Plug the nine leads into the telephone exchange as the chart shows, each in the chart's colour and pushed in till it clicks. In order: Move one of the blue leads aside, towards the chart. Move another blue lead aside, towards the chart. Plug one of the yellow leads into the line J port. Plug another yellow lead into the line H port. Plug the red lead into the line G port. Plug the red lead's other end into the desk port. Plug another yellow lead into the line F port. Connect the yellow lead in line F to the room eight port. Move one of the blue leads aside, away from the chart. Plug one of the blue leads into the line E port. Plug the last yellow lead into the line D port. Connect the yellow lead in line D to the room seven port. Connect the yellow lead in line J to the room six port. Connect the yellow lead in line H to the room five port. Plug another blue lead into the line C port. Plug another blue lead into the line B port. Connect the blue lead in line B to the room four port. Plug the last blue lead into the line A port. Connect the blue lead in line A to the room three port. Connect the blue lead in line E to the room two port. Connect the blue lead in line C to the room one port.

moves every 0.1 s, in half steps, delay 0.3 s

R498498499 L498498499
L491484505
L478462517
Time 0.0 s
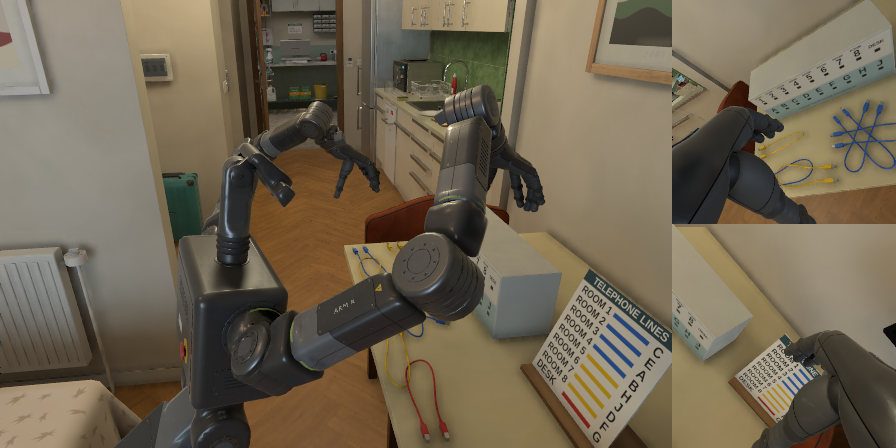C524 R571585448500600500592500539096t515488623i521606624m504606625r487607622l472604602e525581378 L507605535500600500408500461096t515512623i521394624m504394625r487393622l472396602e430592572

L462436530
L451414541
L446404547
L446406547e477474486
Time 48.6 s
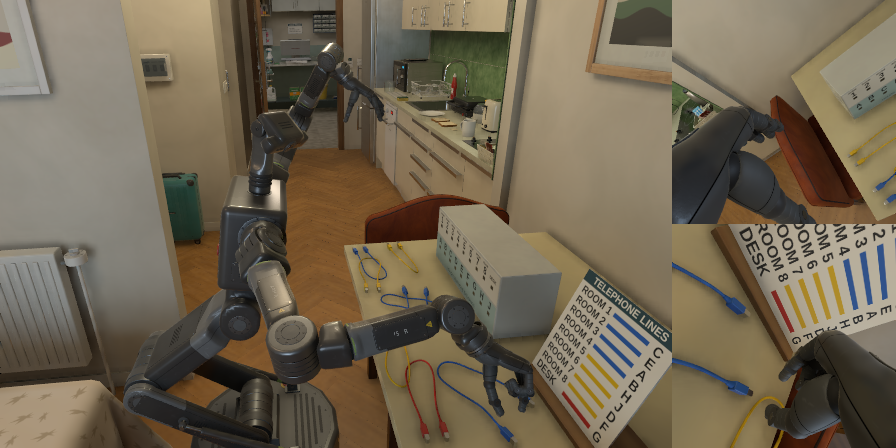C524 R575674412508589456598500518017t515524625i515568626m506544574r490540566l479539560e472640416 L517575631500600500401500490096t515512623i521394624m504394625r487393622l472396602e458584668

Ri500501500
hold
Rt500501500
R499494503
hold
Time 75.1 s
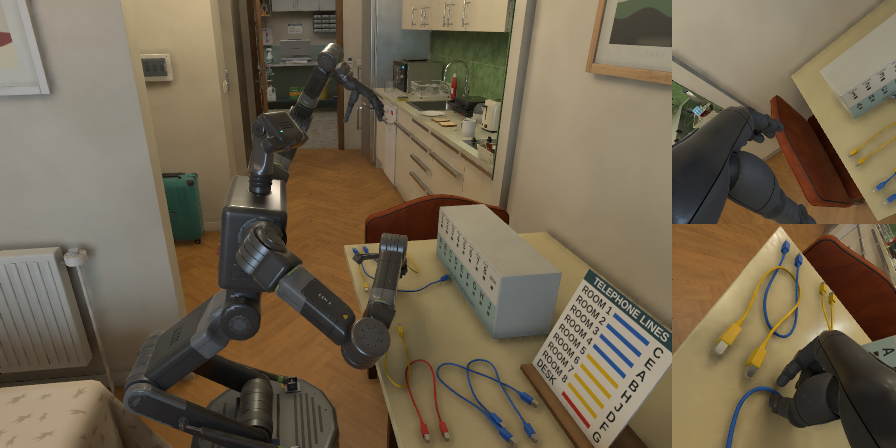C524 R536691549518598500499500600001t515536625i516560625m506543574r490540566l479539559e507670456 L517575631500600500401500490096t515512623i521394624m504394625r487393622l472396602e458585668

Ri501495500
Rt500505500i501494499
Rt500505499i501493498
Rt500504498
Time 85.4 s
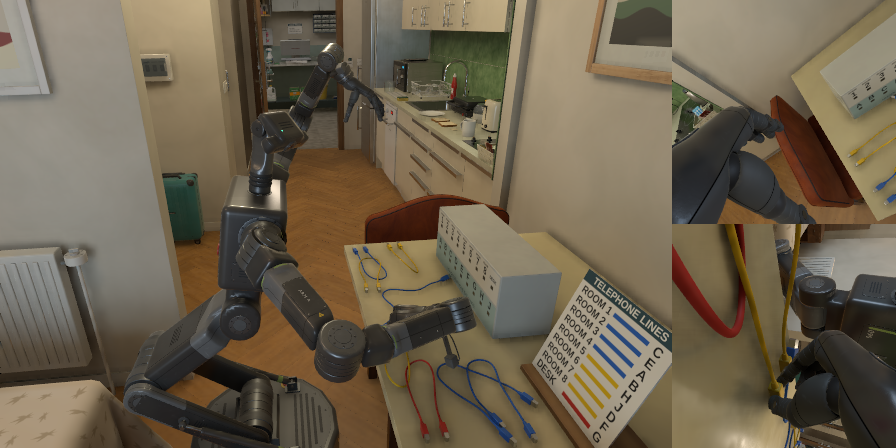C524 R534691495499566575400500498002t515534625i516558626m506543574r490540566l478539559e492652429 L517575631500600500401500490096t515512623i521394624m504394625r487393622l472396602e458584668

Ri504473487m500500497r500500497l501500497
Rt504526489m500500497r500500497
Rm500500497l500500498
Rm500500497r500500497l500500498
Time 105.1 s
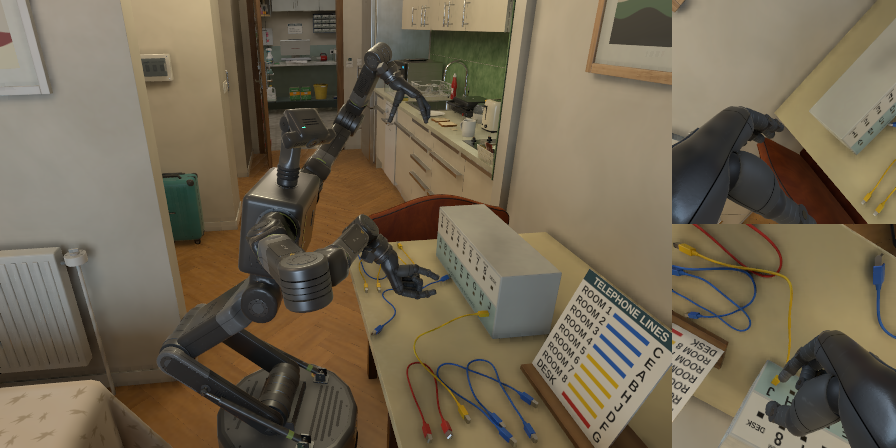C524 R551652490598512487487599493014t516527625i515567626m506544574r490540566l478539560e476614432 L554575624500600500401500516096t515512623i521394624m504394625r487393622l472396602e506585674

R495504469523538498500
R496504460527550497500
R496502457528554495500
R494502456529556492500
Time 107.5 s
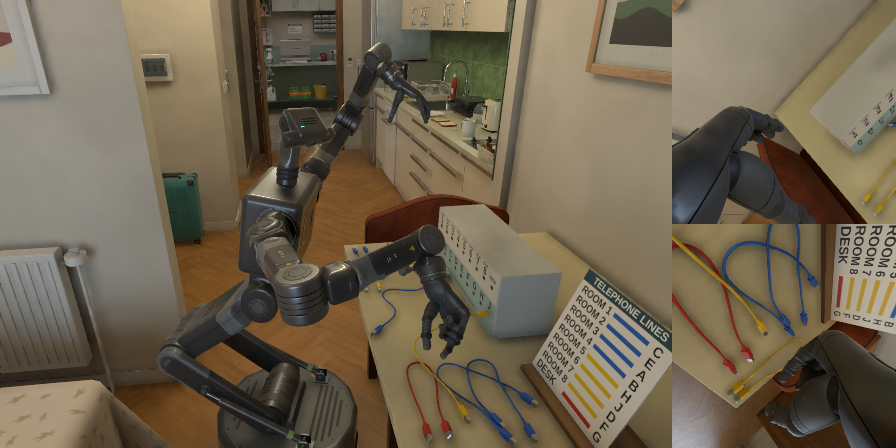C524 R542657433460556427585552493014t516527625i515567626m506544574r490540566l478539560e474620431 L554575623500600500401500516096t515512623i521394624m504394625r487393622l472396602e506584675

R492512447501556475500
R490512449499556476500e496500498
R487514449498556474500
R487516449495556474500
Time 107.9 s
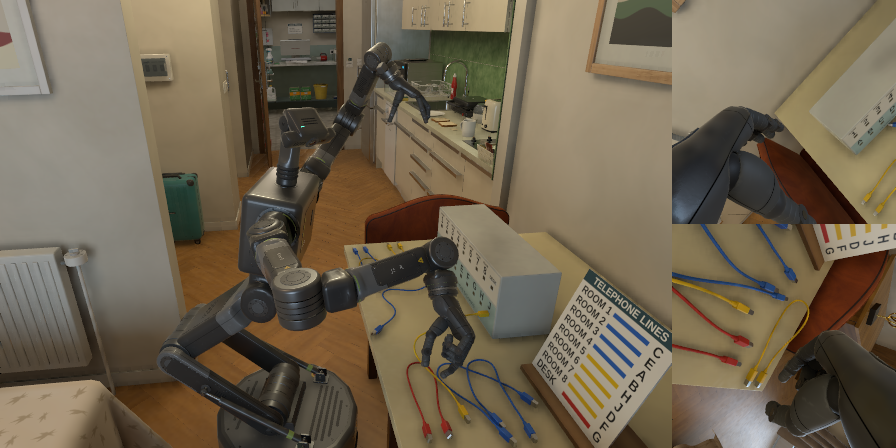C524 R540660421443568453581536454014t516527625i515567626m506544574r490540566l478539560e473622430 L554575623500600500401500516096t515512623i521394624m504394625r487393622l472396602e506584675

R487520449495554474500
R487520449492554474500
R487522449491556476500
R487524449491556476500
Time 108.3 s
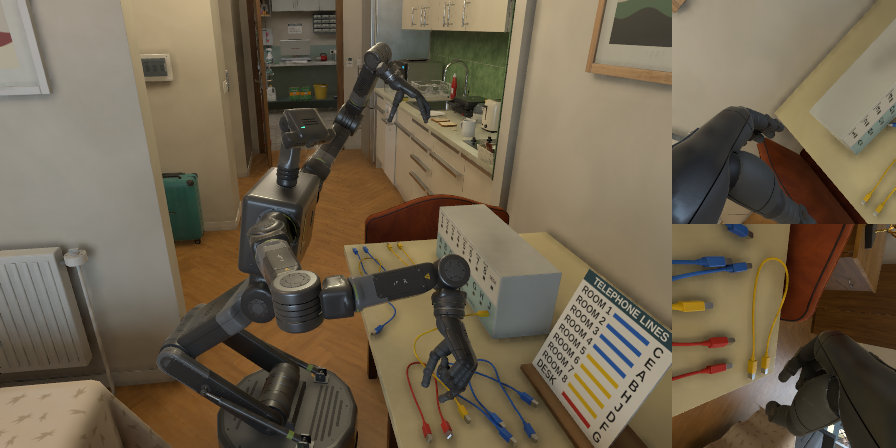C524 R537664410442578476560521423014t516527625i515567626m506544574r490540566l478539560e473623430 L554575623500600500401500516096t515512623i521394624m504394625r487393622l472396602e506585675

R487526452489554474500
R487524457487548477500
R488518467489538483500
R494510479493524490500
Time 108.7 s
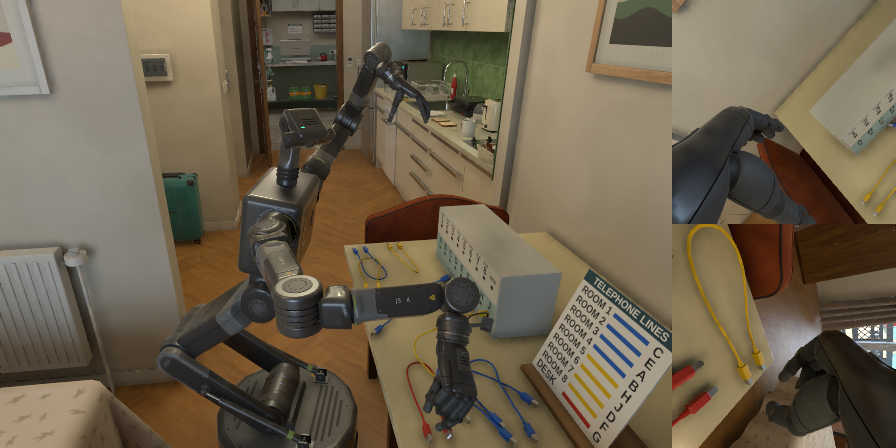C524 R536670401449586492531509405014t516527625i515567626m506544574r490540566l478539560e473625430 L554575623500600500401500516096t515512623i521394624m504394625r487393622l472396602e506585675

R496502490497512494500
hold
hold
hold
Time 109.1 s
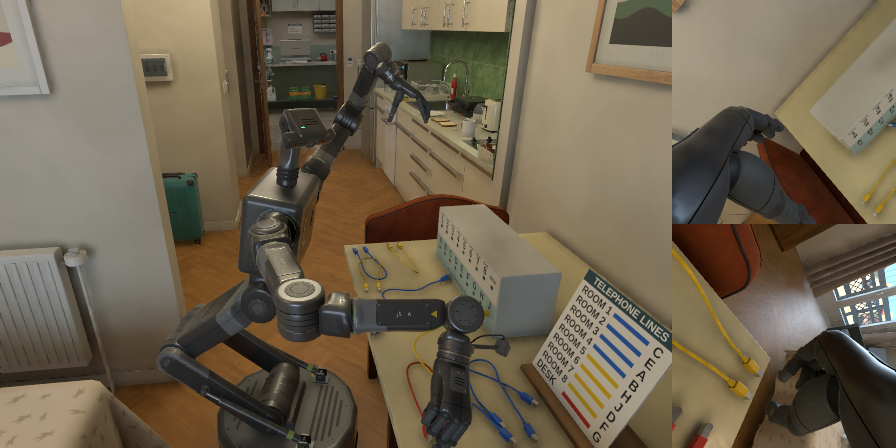C524 R534674394458591498507500400014t516527625i515567626m506544574r490540566l478539560e474628430 L554575623500600500401500516096t515512623i521394624m504394625r487393622l472396602e506585675

hold
hold
R498498504
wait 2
R499496501
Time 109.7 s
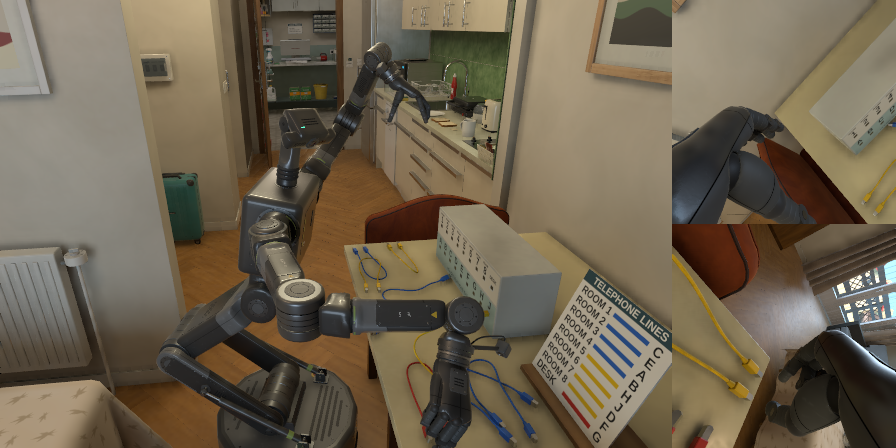C524 R534674394458591498506500400014t516527625i515567626m506544574r490540566l478539560e474628430 L554575623500600500401500516096t515512623i521394624m504394625r487393622l472396602e506585675

hold
R500498503499500501500t499502500i500497500e504492502
R501508501498498510500t500506499i501494499l500500499
R504520502498498521500t500502500i500497500l501500500
R506532503496496531500
R506538503495496535500
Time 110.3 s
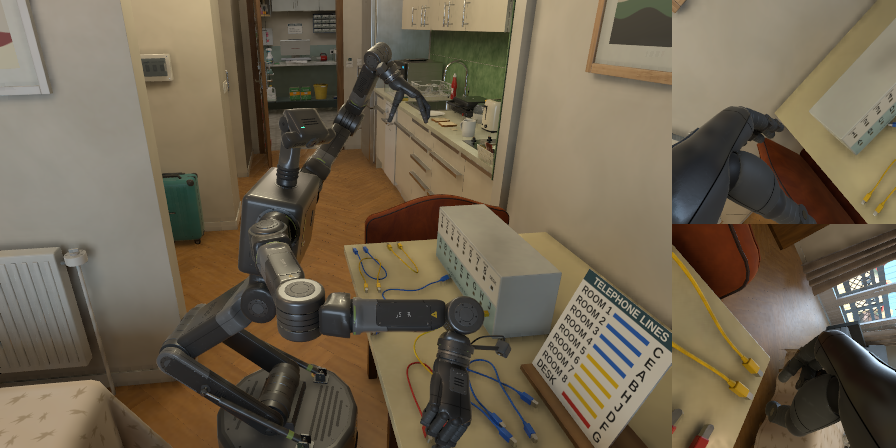C524 R534674395457590497506500400012t515528625i515566626m506544574r490540566l478539560e475627430 L554575623500600500401500516096t515512623i521394624m504394625r487393622l472396602e506584675

R504540502496496534500
R504540502496496531500
R501540501498498524500
R500534503498498516500
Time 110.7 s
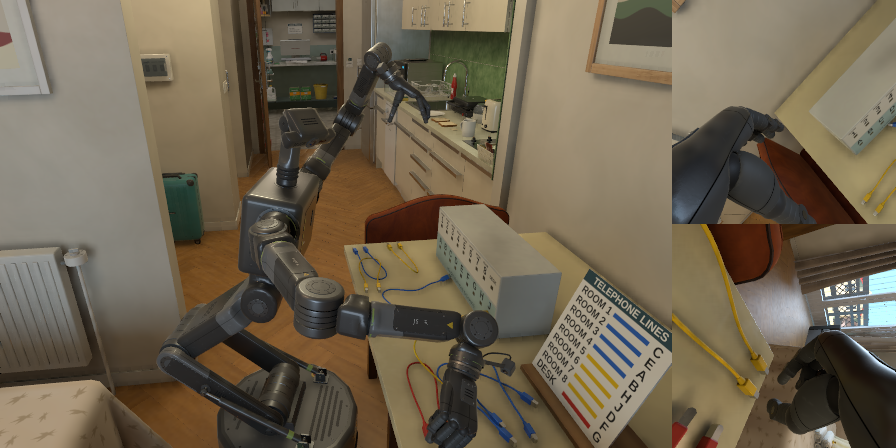C524 R535680395440580494509500400010t515530624i515564626m506544574r490540566l479539560e484629434 L554575623500600500401500516096t515512623i521394624m504394625r487393622l472396602e506585675

R499524501498498510500
R500514500
hold
R499500501500500500500
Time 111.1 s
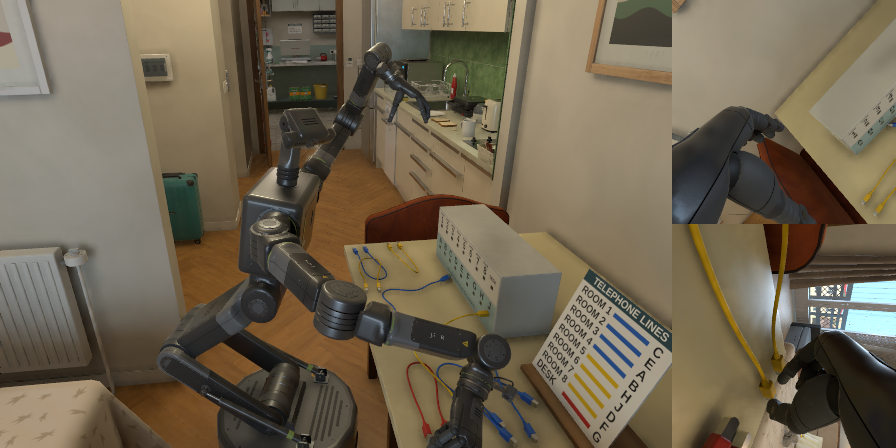C524 R535689394426567492510500401010t515529625i515564626m506544574r490540566l479539560e493635439 L554575623500600500401500516096t515512623i521394624m504394625r487393622l472396602e506585675

Rt499502500i500496500
Rt500505500i501494500
Ri501494500
Rt500505500i501494500
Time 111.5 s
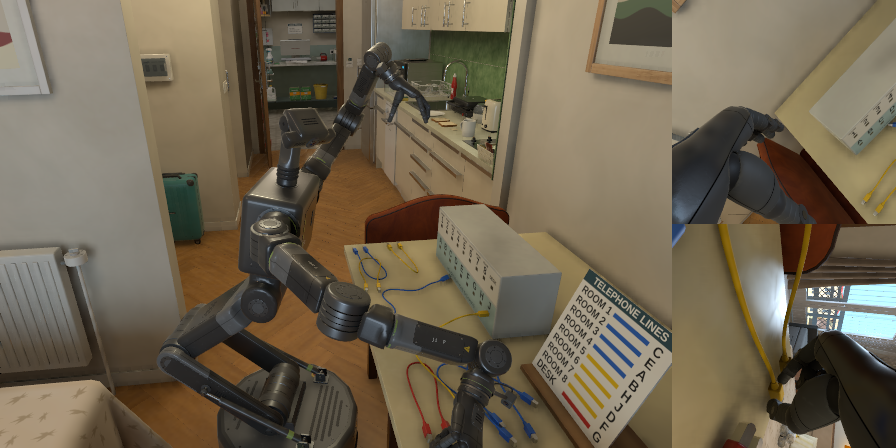C524 R535691394425566492511500401010t515529625i515564626m506544574r490540566l479539560e494636440 L554575623500600500401500516096t515512623i521394624m504394625r487393622l472396602e506584675

R499496501t500505500i500494500
Rt500505498i500494498
Rt502515494i503484493m501500497r500500498l500500498
Rt503525489i505476488r500500497
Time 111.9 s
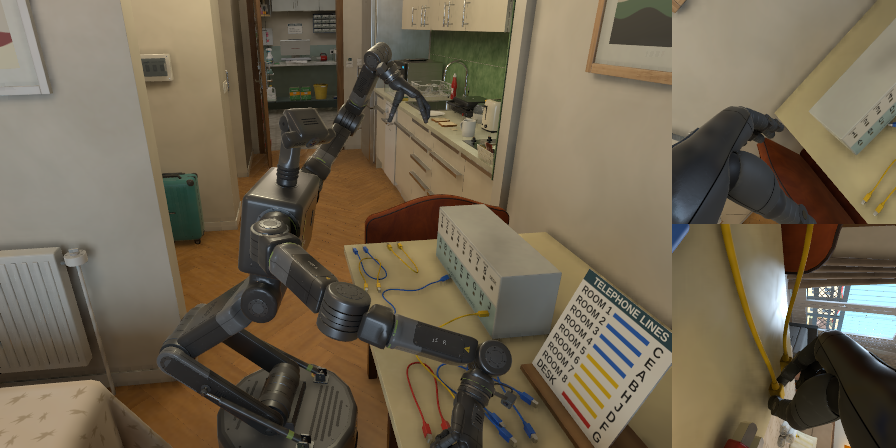C524 R535691394425566492511500401003t515534625i516558626m506544574r490540566l479539560e494636440 L554575623500600500401500516096t515512623i521394624m504394625r487393622l472396602e506585675

Rt503527488i505475487m500500497l500500497
Rm500500497r500500497
Rt503526489i505475488m500500497r500500497l501501498
Rm500500497l501501498
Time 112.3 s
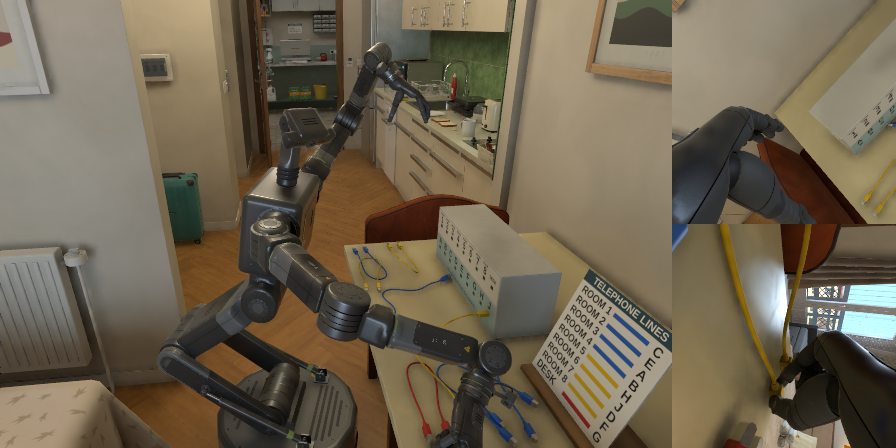C524 R535691394425566492511500401000t515535624i517556625m506544572r490540564l479539558e494636440 L554575623500600500401500516096t515512623i521394624m504394625r487393622l472396602e506585675

Rm500500497r500500497l501501498
R499492501t504527489i505473487m500500497l500500498
R503466503t504528488i505472486m500500497r500501497l500500498
R508434506m500500497l500500498
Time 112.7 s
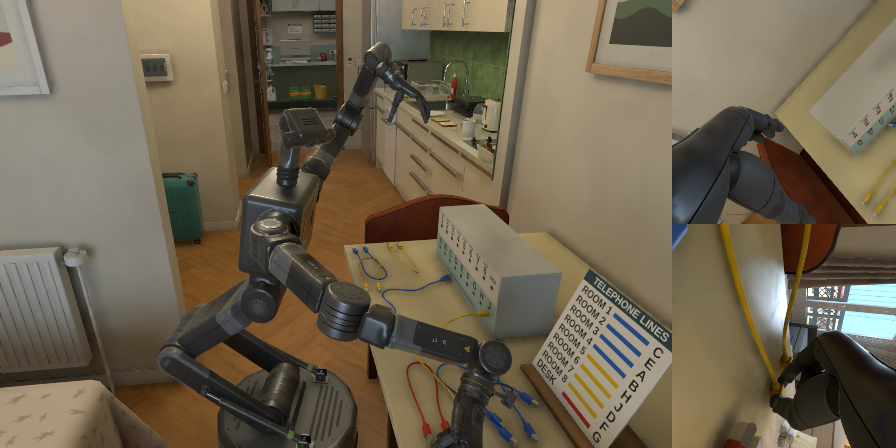C524 R535691394425566492511500401000t515536624i516556625m506544568r490540561l479540555e494636440 L554575623500600500401500516096t515512623i521394624m504394625r487393622l472396602e506584675

R514400509500492500500m500500497r500501498l500501498e497452494
R517376509500484500500i505472485m500501498r500501498e487436493
R515364510500474500500t505527488l500501499
R517364512499466501500
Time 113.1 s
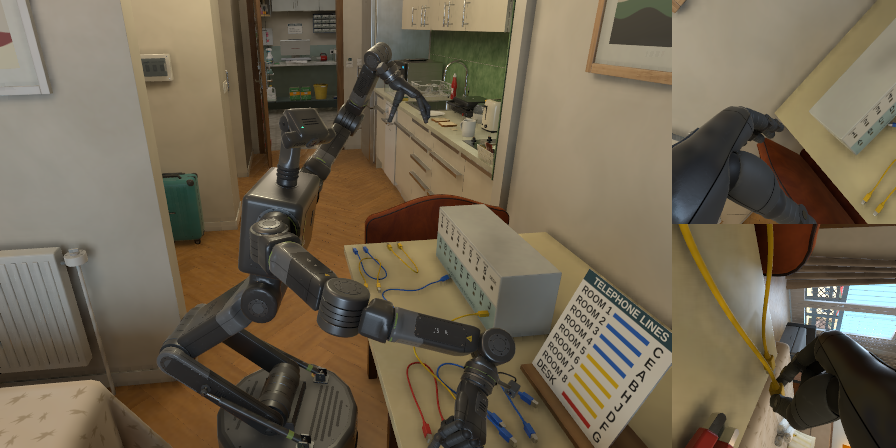C524 R536682395425566491512500401000t514536624i517557626m506544564r490541558l479541553e494633440 L554575623500600500401500516096t515512623i521394624m504394625r487393622l472396602e506584675

R518368513495458513500r499502499
R519368515491454522500
R518368516485452528500e484448501
R517372515481450529500e477448502
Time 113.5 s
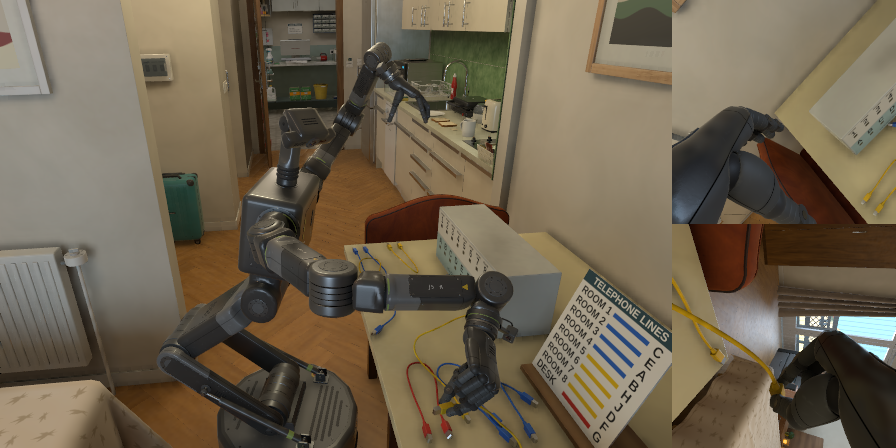C524 R541650397428563471537499407000t514536624i516556625m506545563r490542556l478542551e488618437 L553575623500600500401500516096t515512623i521394624m504394625r487393622l472396602e506584675

R514372515477448528500e470454498
R512376513475448526500e462462495
R512374513477448528500e463462496
R511374514476448530500e461468496
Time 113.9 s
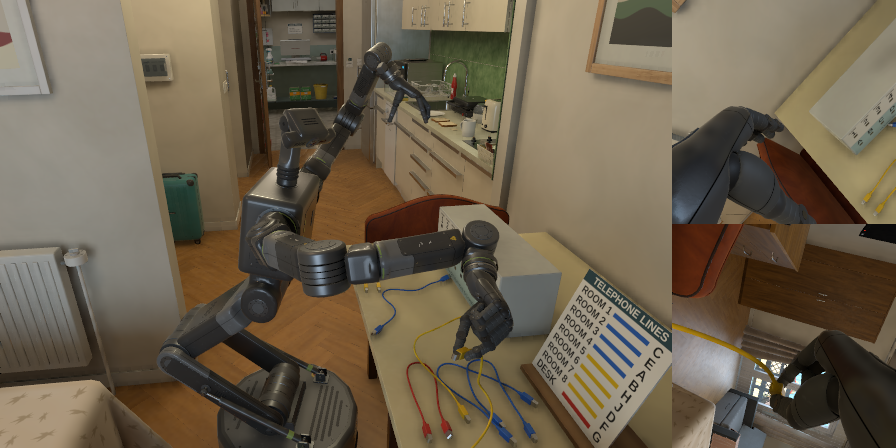C524 R545625398432545442565499424000t514536624i516556625m506545563r490543556l478542551e485609437 L554576623500600500401500516096t515512623i521394624m504394625r487393622l472396602e506584675

R511374514475450532500e462470497
R511376520476450533500e463472499
R507388548484452529500e470468503
R503410582492454527500
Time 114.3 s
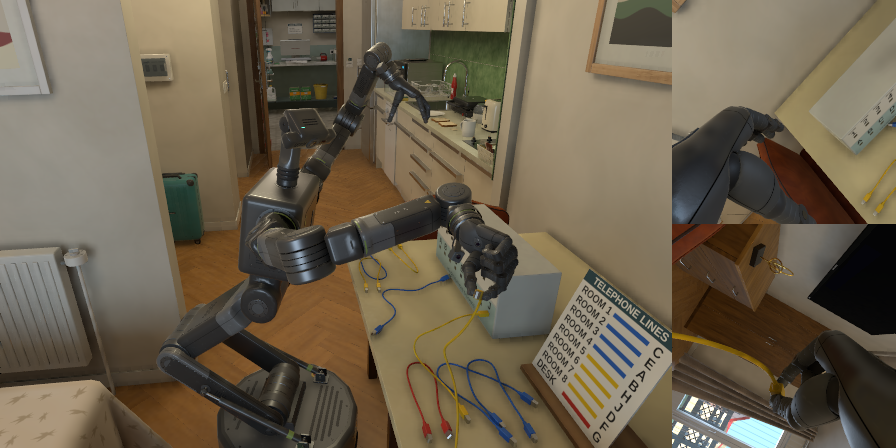C524 R550594400458517411591506458000t514536624i516556625m506545563r490543556l478542551e475600436 L554575623500600500401500516096t515512623i521394624m504394625r487393622l472396602e506585674

R496448613495454527500
R492490626496456528500
R491540610498458530500
R490580586500458533500e475520485
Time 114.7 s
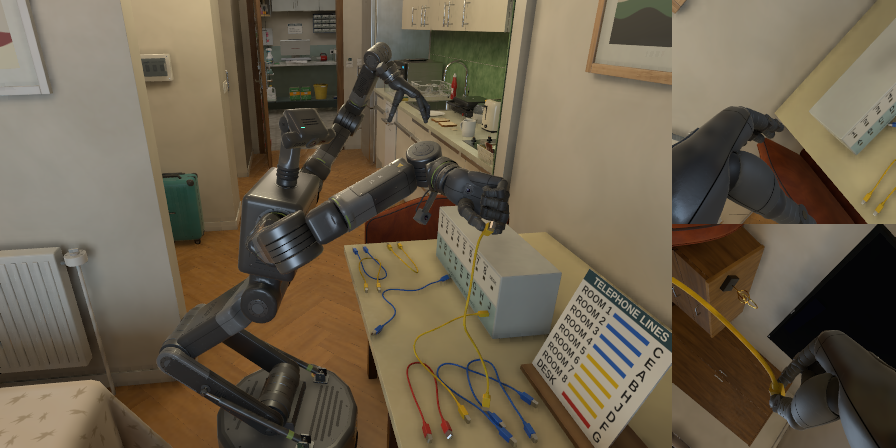C524 R552575412485504401597522486000t515536624i516556625m506545563r490543556l478542551e471595437 L554575623500600500401500516096t515512623i521394624m504394625r487393622l472396602e506585674

R494610566506458538500e474530481
R497616555509460544500e484532483
R502606569503460547500e500520492
R506590591494460544500e518500505
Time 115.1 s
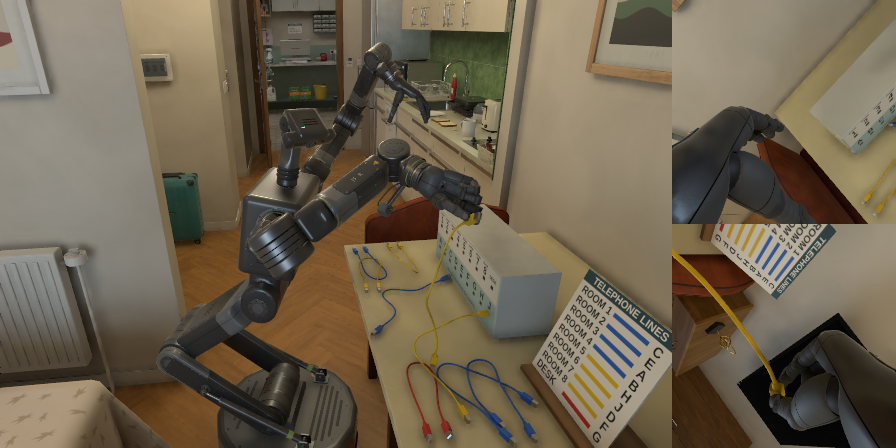C524 R552586434518502402588543517000t515536624i516556625m506545563r490543556l478542551e466596435 L554575624500600500401500516096t515512623i521394624m504394625r487393622l472396602e506585674

R509578606486460541500e532484514
R512572609480460538500e542476521
R511574608478460535500
R507578603475460535500
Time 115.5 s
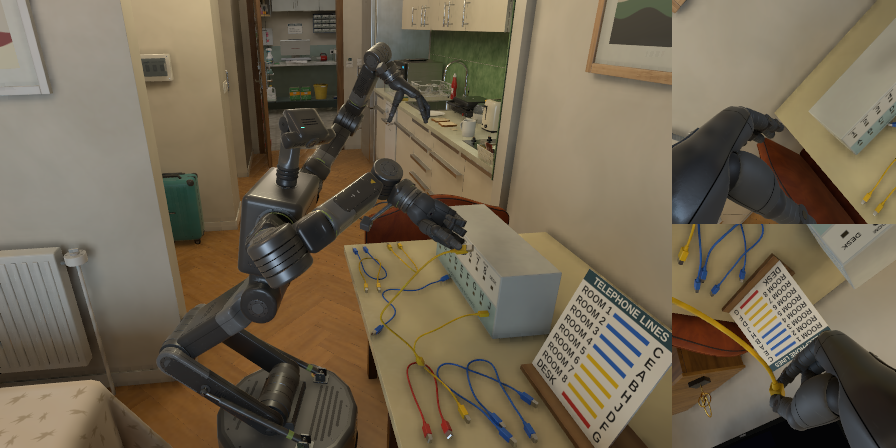C524 R554610454547511412557572539000t515536624i516556625m506545563r490543556l478542551e468599434 L554575623500600500401500516096t515512623i521394624m504394625r487393622l472396602e506585674

R504584598474462533500
R504592592471462533500e574482546
R503598585468464530500e578486551
R502602578469468529500
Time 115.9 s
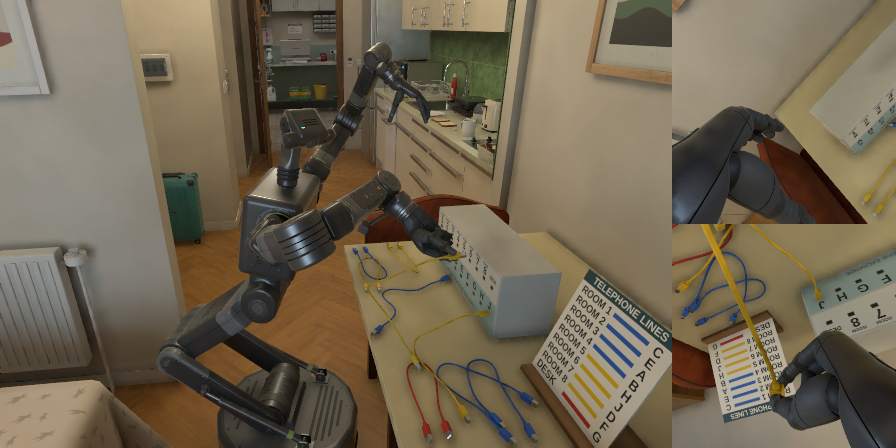C524 R557625475566510425529588537000t515536624i516556625m506545563r490543556l478542551e477595439 L554575624500600500401500516096t515512623i521394624m504394625r487393622l472396602e506585674

R501608574470478523500
R506612568471488516500
R524612563474496508500
R544606555479498501500e596554602
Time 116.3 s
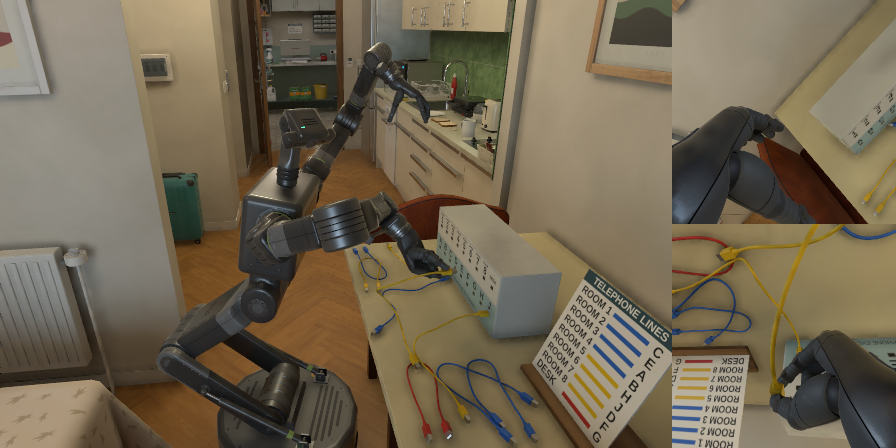C524 R559650495581510442499599516000t515536624i516556625m506545563r490543556l478542551e500594455 L554575624500600500401500516096t515512623i521394624m504394625r487393622l472396602e506585674

R567594545487498498500t506528487i506472486
R580576529
R570550516500500500500
R548526504
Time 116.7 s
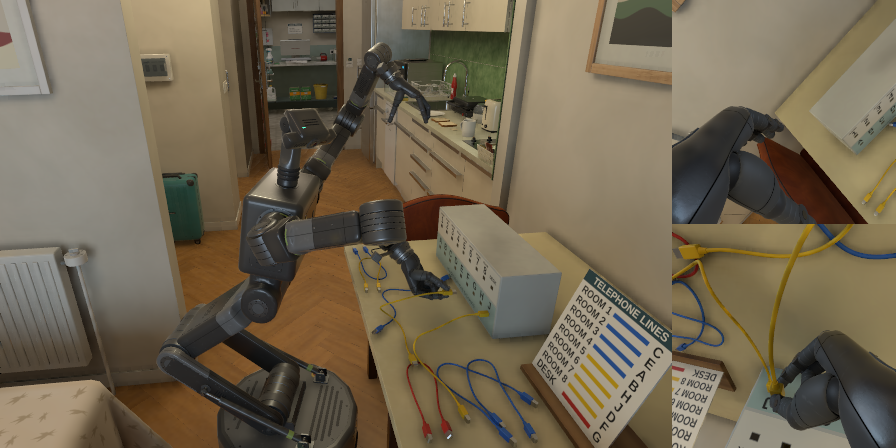C524 R566671507582504442495600500000t515536624i516556625m506545563r490543556l478542551e517602471 L554576624500600500401500516096t515512623i521394624m504394625r487393622l472396602e506585674

R524510499
R507502499
hold
hold
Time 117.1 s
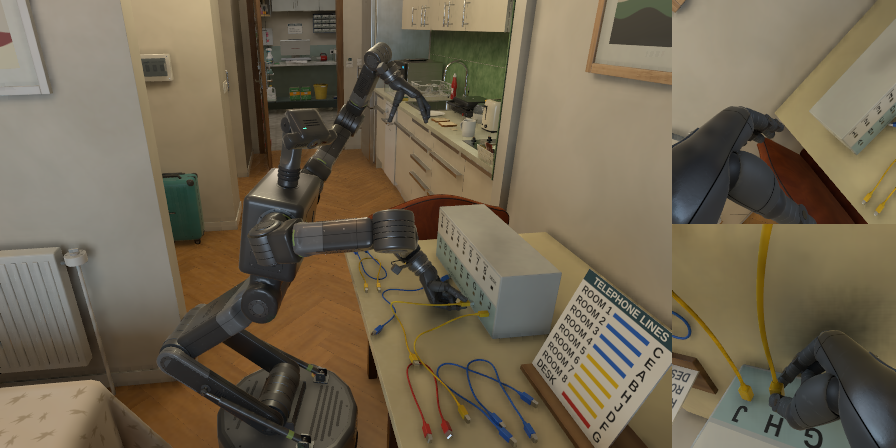C524 R579681510581503442496600499000t516536624i516557625m506545563r490543556l478542551e524611481 L554575624500600500401500516096t515512623i521394624m504394625r487393622l472396602e506585674

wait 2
R499498496
hold
R499498496
hold
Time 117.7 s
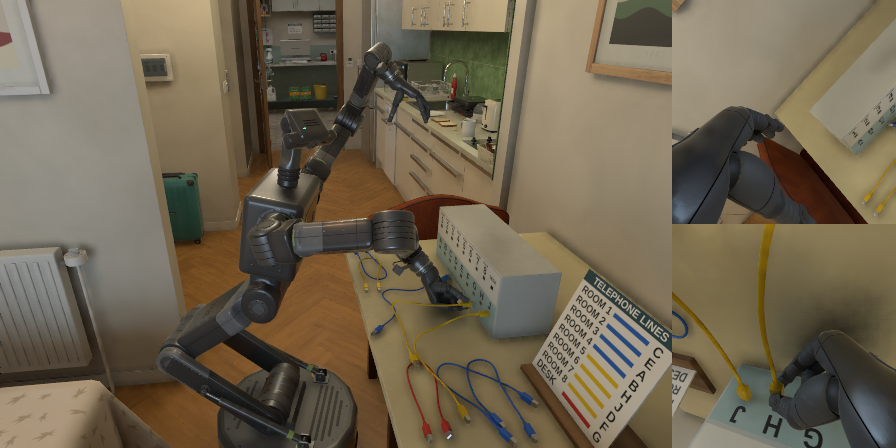C524 R580681510582503442495600499000t516536624i516557625m506545563r490543556l478542551e524612480 L554575624500600500401500516096t515512623i521394624m504394625r487393622l472396602e506585674

Rt504527488
hold
R500496500503500500500
R503494500508500500500
R508494500510500499500
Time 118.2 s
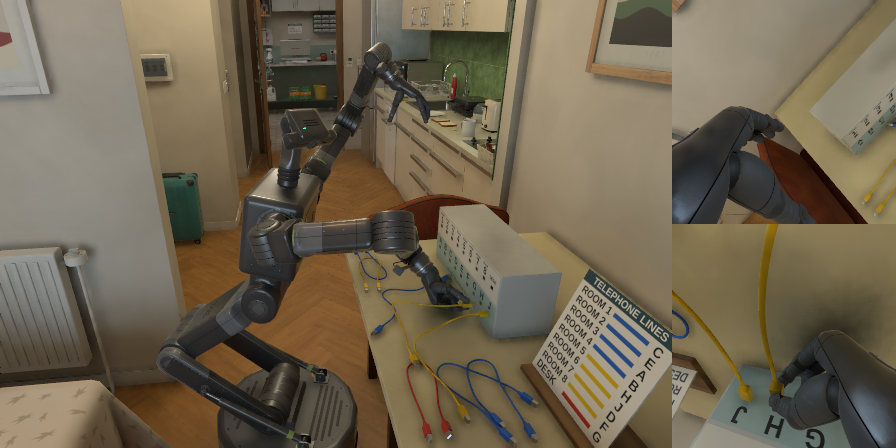C524 R580681510582503442495600499000t516536624i516557625m506545563r490543556l478542551e524612480 L554575624500600500401500516096t515512623i521394624m504394625r487393622l472396602e506585674

R511496500
R510498499
R508500500
R508498500
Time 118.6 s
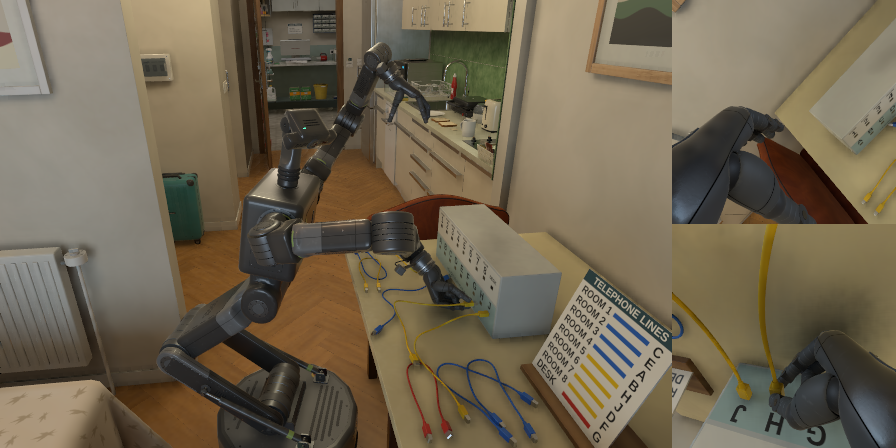C524 R582680510582506443496600504000t516536624i516557625m506545563r490543556l478542551e524612479 L554575624500600500401500516096t515512623i521394624m504394625r487393622l472396602e506585674

R506498500
R503498500
hold
hold
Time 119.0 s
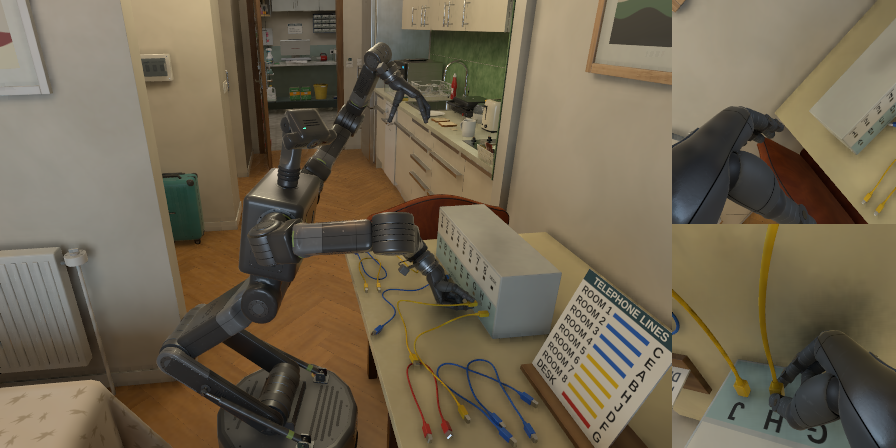C524 R584680510582506443496600504000t516536624i516557625m506545563r490543556l478542551e524612479 L554575624500600500401500516096t515512623i521394624m504394625r487393622l472396602e506585674

hold
R504496499501500501500t505535482i508464478
R507496499500498503500t505537480i508462476
R510494499498498504500
R513494499500500506500i508462476
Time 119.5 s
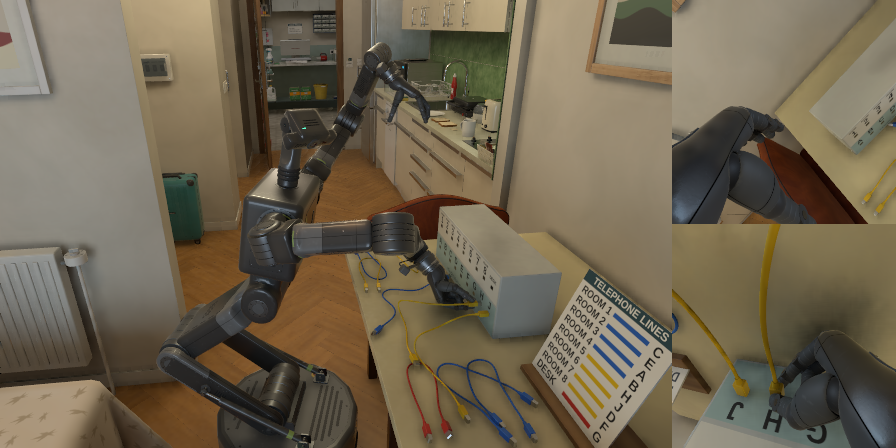C524 R584681511582506443496600504000t516536624i516557625m506545563r490543556l478542551e524612479 L554575624500600500401500516096t515512623i521394624m504394625r487393622l472396602e506585674

R514494500500500506500
R514494500500500506500
R517494501
R520496498500498503500
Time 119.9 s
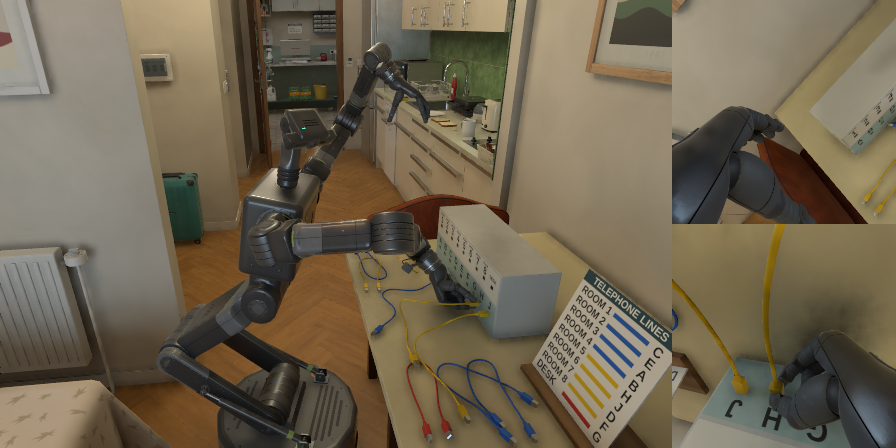C524 R585680511582509443492600504000t516537624i517557625m506545563r490543556l478542551e524612480 L554575624500600500401500516096t515512623i521394624m504394625r487393622l472396602e506585674

hold
hold
hold
R501496499t502533483i507462477
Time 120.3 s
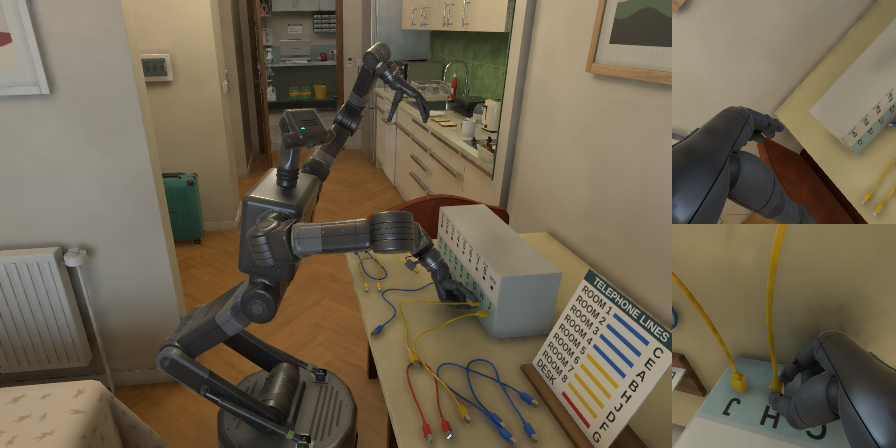C524 R586680511581512443488599504000t517537623i517557626m506545563r490543556l478542551e524612481 L553575624500600500401500516096t515512623i521394624m504394625r487393622l472396602e506585674

R493498498t501525489i505471485e497492500
R493498498t500509497i501490496
Rt501500500i500501500
Rt501499500i500501500
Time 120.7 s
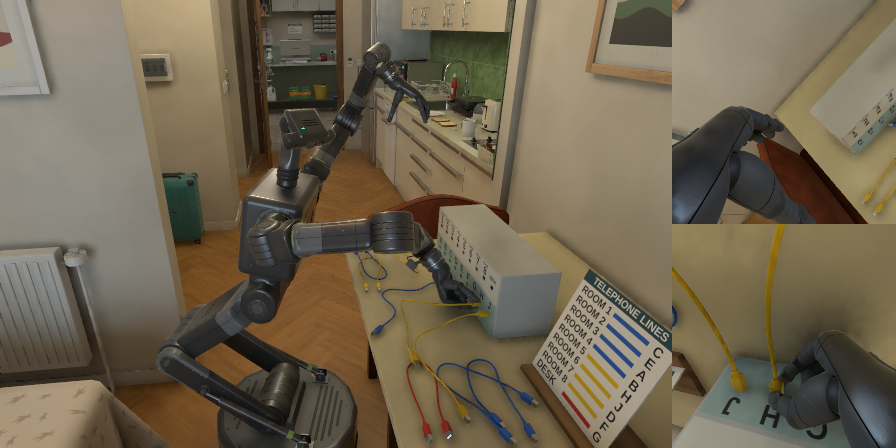C524 R587680511581512443488599503000t517538623i516557626m506545563r490543556l478542551e524612481 L553575624500600500401500516096t515512623i521394624m504394625r487393622l472396602e506585674

Rt501499500i500501500
R496498498t500499499i500501499
Rt500495499i500505499m500500502r500499501l500499501
Rt499491500i499508499m500501504r500499502l500500503
